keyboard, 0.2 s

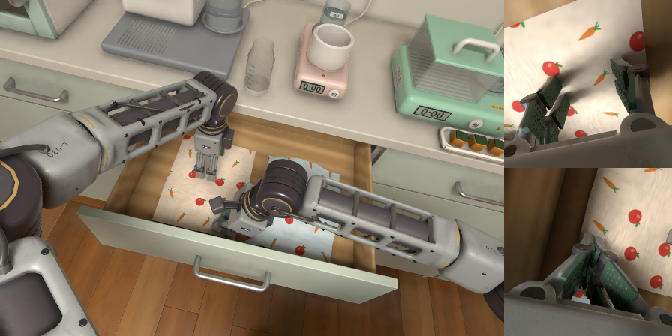R 23 645 261, -36 93 7, 18 0 98, 0. L -22 654 435, 0 100 0, 20 0 98, 70. Camera 1354, 11 83 54, 99 -13 0

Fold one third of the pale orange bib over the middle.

R> r3 L> r3 x1
